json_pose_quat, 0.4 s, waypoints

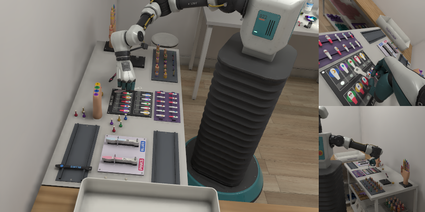R 398 -435 59, -2 -1 -100, 68 74 -2, 0, tips 18 35 106, 19 55 107, 7 45 66, -10 42 58, -22 41 53. Base. Camera 1321 119 854, -72 -31 -63, -47 87 11
{"arm": {"position": [0.398, -0.435, 0.059], "rotation": [0.006, -0.363, -0.932, 0.006], "gripper": 0.000, "thumb": [0.018, 0.035, 0.106], "index": [0.019, 0.055, 0.107], "middle": [0.007, 0.045, 0.066], "ring": [-0.010, 0.042, 0.058], "little": [-0.022, 0.041, 0.053]}, "base": [0.000, 0.000, 0.000]}

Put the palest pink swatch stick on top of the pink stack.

{"arm": {"position": [0.471, -0.384, 0.061], "rotation": [-0.001, -0.540, -0.842, 0.001], "thumb": [0.018, 0.039, 0.105], "index": [0.020, 0.053, 0.106], "little": [-0.021, 0.040, 0.053]}, "base": [0.001, 0.000, 0.000]}
